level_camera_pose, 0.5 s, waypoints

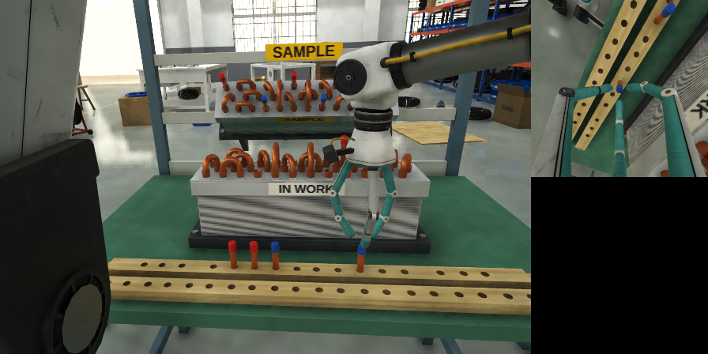R 170 333 547, 0 100 0, 9 0 100, 31, tips 0 -22 200, 19 11 199, -19 11 200. Base. Camera 405, -1 36 93, 100 3 0
R543583387500600500509500600031t500500500i500500500m500500500 B500500500

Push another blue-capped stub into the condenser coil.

R543590387500600500509500600031t500500499m500501500
